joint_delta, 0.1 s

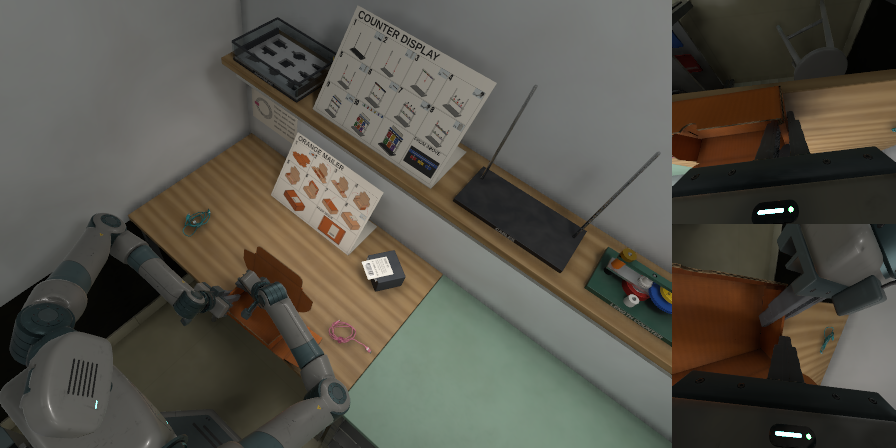R joints 56 13 -78 91 66 -51 71, 568 191 895, 7 69 -72, -3 73 69, 0. L joints 56 44 -98 128 12 -84 96, 535 192 848, 62 3 -78, -4 100 0, 14. Torso joints 792. Base. Camera 145 -397 2308, 49 30 -82, 64 -76 11

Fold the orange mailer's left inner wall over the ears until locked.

R505497496500492486510503 L501500501500502500499500 T499 B500500500
